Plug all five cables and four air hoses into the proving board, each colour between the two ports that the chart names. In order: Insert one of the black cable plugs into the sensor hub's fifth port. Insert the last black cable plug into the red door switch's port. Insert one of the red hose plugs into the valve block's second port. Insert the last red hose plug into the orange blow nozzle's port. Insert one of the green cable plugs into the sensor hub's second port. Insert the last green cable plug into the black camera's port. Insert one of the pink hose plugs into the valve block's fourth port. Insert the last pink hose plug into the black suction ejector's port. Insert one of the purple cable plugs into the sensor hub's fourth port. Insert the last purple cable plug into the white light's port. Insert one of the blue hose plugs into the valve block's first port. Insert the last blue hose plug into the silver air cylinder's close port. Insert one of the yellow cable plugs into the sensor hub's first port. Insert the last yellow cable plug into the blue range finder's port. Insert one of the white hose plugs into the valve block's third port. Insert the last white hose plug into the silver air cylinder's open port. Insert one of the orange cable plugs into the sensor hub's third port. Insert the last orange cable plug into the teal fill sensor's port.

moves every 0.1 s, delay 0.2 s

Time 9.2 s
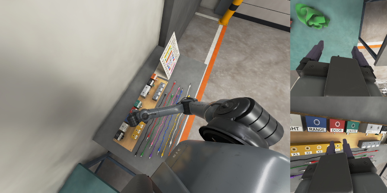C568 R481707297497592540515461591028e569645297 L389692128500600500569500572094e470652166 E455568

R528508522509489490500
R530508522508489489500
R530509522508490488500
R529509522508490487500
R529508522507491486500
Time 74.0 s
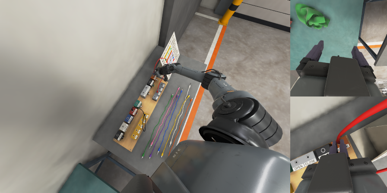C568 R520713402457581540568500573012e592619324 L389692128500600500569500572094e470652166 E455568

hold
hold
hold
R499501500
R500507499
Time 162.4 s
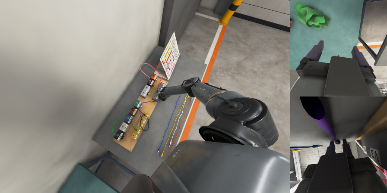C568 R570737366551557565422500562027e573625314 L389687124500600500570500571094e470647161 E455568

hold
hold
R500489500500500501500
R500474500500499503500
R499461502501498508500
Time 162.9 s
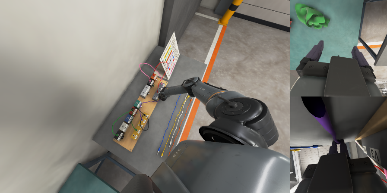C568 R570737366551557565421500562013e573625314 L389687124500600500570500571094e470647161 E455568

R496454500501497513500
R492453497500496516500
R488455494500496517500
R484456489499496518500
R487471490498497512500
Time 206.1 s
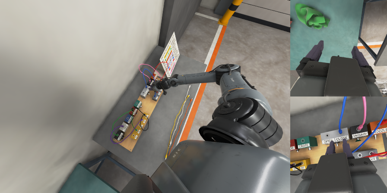C568 R512709357449583525549504587028e604607326 L389692128500600500569500572094e470652166 E455568

R516489458483507501500
R514491456483508501500
R513494454483507500500
R512496453483506499500
R511497453483506498500
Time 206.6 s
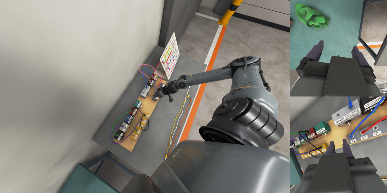C568 R522701331451587504562532572028e615593326 L389692128500600500569500572094e470652166 E455568

R511499453483506497500
R511500452484506497500
R511500451484506497500
R511500452483506496500
R510500453484506496500e499503500
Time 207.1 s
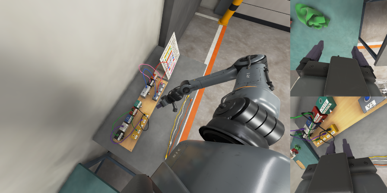C568 R528700307455588484571546553028e617591325 L389692128500600500569500572094e470652166 E455568

R510499451484506495500
R511499452484505494500
R512500451484505494500
R511499451485506494500
R511499451485506493500
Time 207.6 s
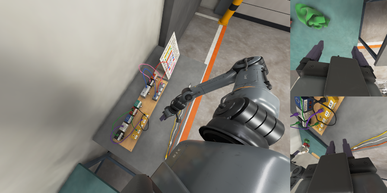C568 R536695274460584463581551528028e619588317 L389687124500600500570500571094e470647161 E455568

R510500453485505492500
R510501453485505492500
R511503453486506491500
R511506454486506490500
R510509455486507490500
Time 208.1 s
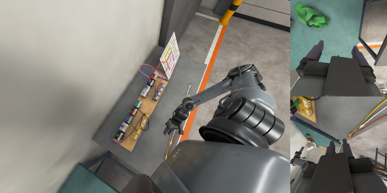C568 R542695244467575442591542502028e619598312 L389687124500600500570500571094e470647161 E455568

R509512456487507490500
R508518459488507490500
R507523463488507489500
R506529468488507489500
R503534474489507489500
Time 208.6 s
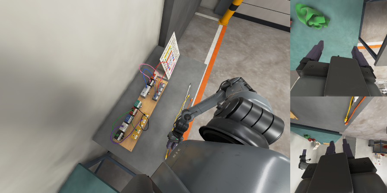C568 R547703223472565430596523482028e618609304 L389687124500600500570500571094e470647161 E455568

R502537481491507490500
R501537488493506492500e482524484
R500529494496503495500
R498519498499501498500
R500509499
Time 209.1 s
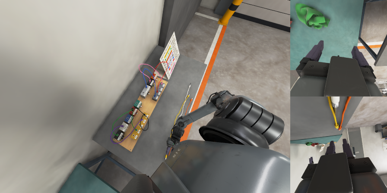C568 R548722211473557422595501468028e610625293 L389687124500600500570500571094e470647161 E455568

hold
hold
hold
R497505491500501500493
R494511482500502500500
R494515480500502500500
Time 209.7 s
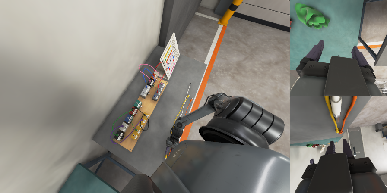C568 R547730216475557422595500469028e605634296 L389692128500600500569500572094e470652166 E455568

R495517485501502500500
R497515492
R498510497
R495505501
R493502503
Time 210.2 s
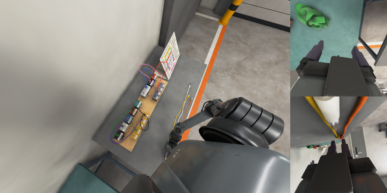C568 R545738208472557423594500466021e601639289 L389692128500600500569500572094e470652166 E455568

R495501503
R498503502
R499507501
R498511501
R498507500
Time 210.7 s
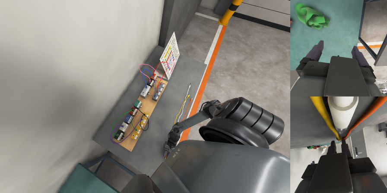C568 R543740209473557423594500466021e599640288 L389692128500600500569500572094e470652166 E455568

R499505500501501500479
hold
hold
hold
hold
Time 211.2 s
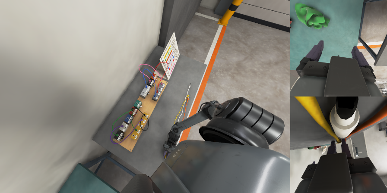C568 R543742209473557423594499466014e599641288 L389692128500600500569500572094e470652166 E455568

hold
hold
hold
R499491499500499501500
R499477499500497502500
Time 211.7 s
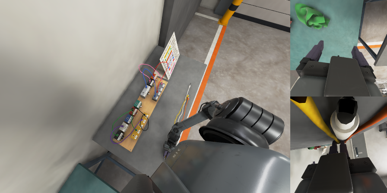C568 R543742209472557423594500466013e599641288 L389692128500600500569500572094e470652166 E455568

R500467499499492505500e506489518
R501465500499487509500
R499469501499485511500
R499473500499485511500
R498474501499486512500
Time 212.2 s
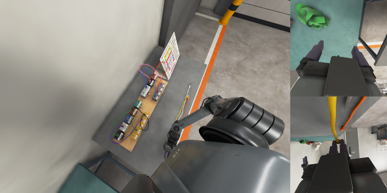C568 R543726209479554418598512483013e601636297 L389692128500600500569500572094e470652166 E455568

R498475502499486512500
R496475502500486512500
R493475503501487513500
R492475505501488514500
R491476506501488515500
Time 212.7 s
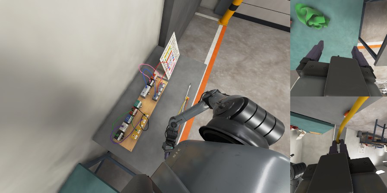C568 R541713210489550414594533506013e599634303 L389692128500600500569500572094e470652166 E455568

R488477507502489515500
R486478508503490515500
R484480510503490515500e489495514
R482482511504490515500
R479484512505491515500
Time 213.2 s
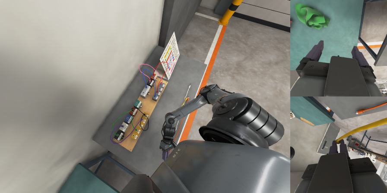C568 R535700214492551414578557527013e596631310 L389692128500600500569500572094e470652166 E455568

R478487512505492515500
R476489514505492516500
R475492515506493516500
R475495516507493516500
R474497516508494515500
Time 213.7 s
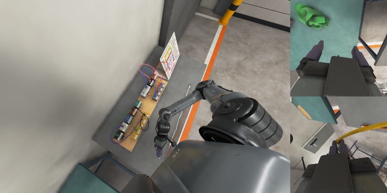C568 R522692221490556418551573544013e589629316 L389692128500600500569500572094e470652166 E455568

R473499516509495515500
R473500516510495515500
R473501516510495515500
R473503516511495515500
R475505516512495514500
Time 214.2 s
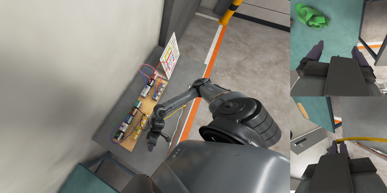C568 R506691231480566428520575563013e582628319 L389692128500600500569500572094e470652166 E455568

R475505516512496513500e489499504
R475507516512496513500
R475509517513496512500
R477511516514496511500
R478512514515496511500
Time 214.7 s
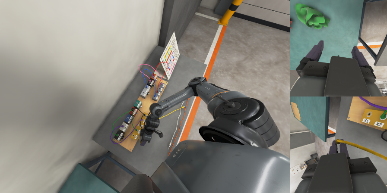C568 R493694239468573440497563578013e577628320 L389692128500600500569500572094e470652166 E455568

R480514514515497511500
R481516513515497510500
R483519512516496509500
R486520510517496509500
R489522509517497508500
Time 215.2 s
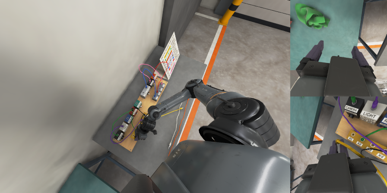C568 R481702247456580459480536591013e573631318 L389692128500600500569500572094e470652166 E455568

R491524508517497507500e494507492
R493529507515497506500e492508491
R495532505512498504500e492509489
R498527502507499502500
R500518500
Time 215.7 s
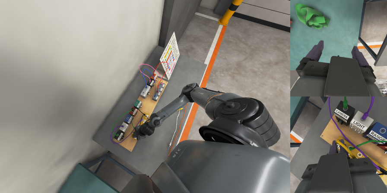C568 R475717251447583481471504596013e570635314 L389692128500600500569500572094e470652166 E455568

R501509500
R501503500
hold
hold
R500506500
R499512500500500501500
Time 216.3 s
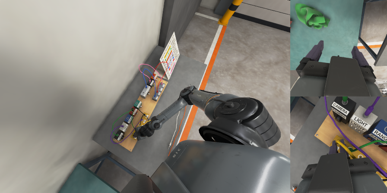C568 R475724251446583484471500596013e568638310 L389692128500600500569500572094e470652166 E455568

R500511499
R500507499
R500505500
R502506500500500499500
R502505500
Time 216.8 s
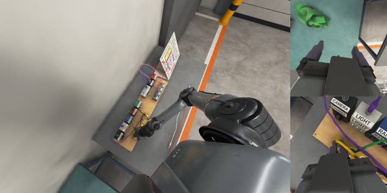C568 R475728251445582484471499596013e568639308 L389692128500600500569500572094e470652166 E455568

hold
hold
R503506500500500498500
R504509501500500497500
R505511501501499497500
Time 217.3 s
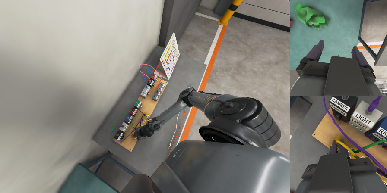C568 R475729251445582484471500596013e568639308 L389692128500600500569500572094e470652166 E455568

R505512500
hold
hold
R503504500500500498500
R500500500500500500500
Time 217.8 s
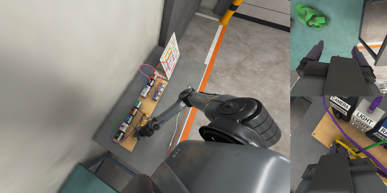C568 R475731251446582483470500595013e567640307 L389692128500600500569500572094e470652166 E455568

R500499500
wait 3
R500500500
R501501500500500500515
hold
hold
R501501500500500499500
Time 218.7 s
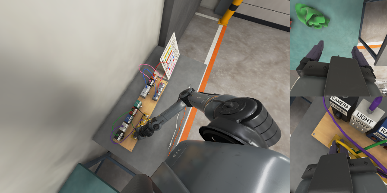C568 R475730251445582483470500595013e567640307 L389692128500600500569500572094e470652166 E455568

hold
hold
R501498500
R506488502
R514477505e515489515
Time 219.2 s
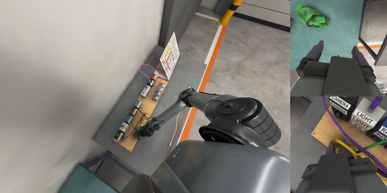C568 R475731251446583483470500595028e567640307 L389692128500600500569500572094e470652166 E455568

R524469509499499499500e522481523
R531466511497496496500
R533470511496493491500
R532476510496490487500
R532480511496488486500
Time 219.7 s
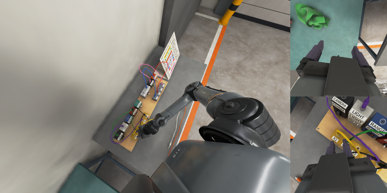C568 R487716255451585479467504594028e578629319 L389692128500600500569500572094e470652166 E455568

R533483513497488485500
R535486515498488484500
R537488517499487484500e489482517
R539489520501488484500
R540491522502488484500
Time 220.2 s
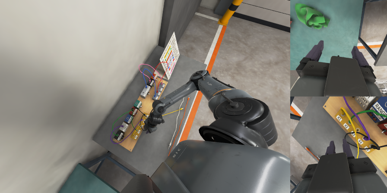C568 R504706262477592468452518586028e578620328 L389692128500600500569500572094e470652166 E455568

R542493522503488485500
R543495524505489485500
R544497526507490485500e489483512
R544498528508491485500e483477516
R543499530510492486500e481476515
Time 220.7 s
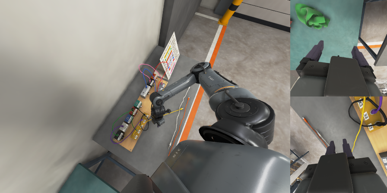C568 R529701275514595473440529574028e574610335 L389692128500600500569500572094e470652166 E455568

R544500530512493486500e480479512
R543502530513495487500e478482509
R542504529514497487500e477487507
R541507529514498487500e477494503
R539509527515500488500e477501499
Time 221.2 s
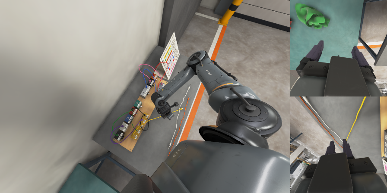C568 R550701290537593494438529573028e566600341 L389692128500600500569500572094e470652166 E455568

R536512526516501489500e481510495
R534515523516503489500e485518491
R530519519516504490500e486523488
R526522517516505490500e485528484
R521525514515506490500e484530481
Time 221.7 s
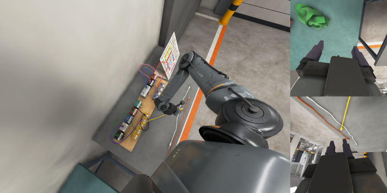C568 R573708306558579520446519582028e555605338 L389692128500600500569500572094e470651166 E455568

R517527510514507491500e483531477
R513530507513507493500
R510532505511506494500
R507527502507504496500
R503518501503502499500
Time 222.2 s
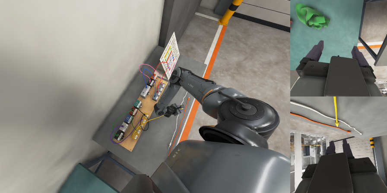C568 R583724313573560531459503591028e547623325 L389692128500600500569500572094e470652166 E455568

R500509502
hold
hold
hold
R509508504500500500493
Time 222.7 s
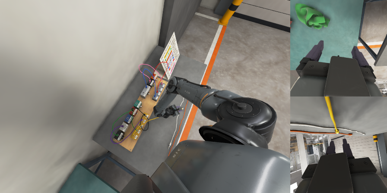C568 R584731313576557532461500592028e546627321 L389692128500600500569500572094e470652166 E455568

R518516507
R520521507
R515523506e512513489
R508518503e512511490
R505511502e507507493
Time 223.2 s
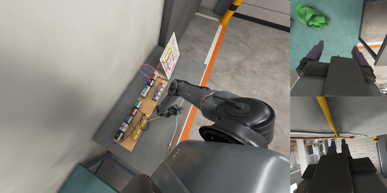C568 R591738316576557532461500592021e549630318 L389693128500600500569500572094e470652166 E455568

R501506501
R501505500500501501480
hold
hold
hold
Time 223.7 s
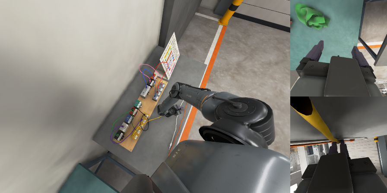C568 R592741317576557532462498592013e552633315 L389693128500600500569500572094e470652166 E455568

hold
hold
hold
hold
hold
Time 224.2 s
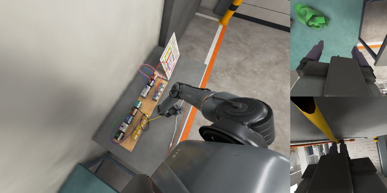C568 R592741317576557533462498592013e552633315 L389692128500600500569500572094e470652166 E455568

R502493497
R502479497497500502500
R500466501496499507500e530467537
R496459501495500513500e542456542
R493459499494500516500
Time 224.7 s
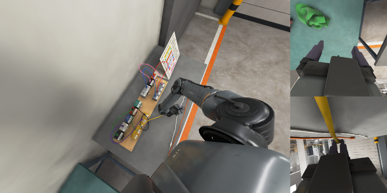C568 R595730310574560530462500593013e556625314 L389687124500600500570500571094e470647161 E455568

R488462496493500517500
R484463495493501517500
R481464494493502516500
R475465492492503516500
R469468491492504516500
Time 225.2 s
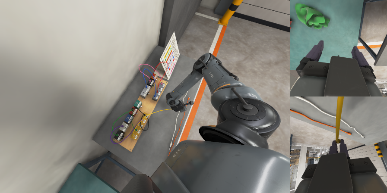C568 R588708308552583521463500593013e581598332 L389687124500600500570500571094e470647161 E455568

R464472491493505516500
R459477489493506516500
R454482488493507515500
R451486488493508514500e499491502
R449492487494508514500
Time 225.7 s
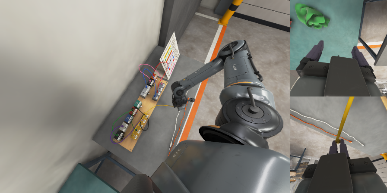C568 R564696308523597504472503596013e598584338 L389692128500600500569500572094e470652166 E455568

R449496487494509513500
R449499487495511512500
R448500488496512512500
R448500488496512512500
R449499488497513511500e476508505
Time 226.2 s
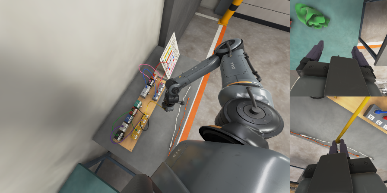C568 R538694302501600492488508599013e593585340 L389692128500600500569500572094e470652166 E455568

R449499489499513510500
R448500490500514510500
R450500489500515509500
R452499490501515509500
R452500492503515508500
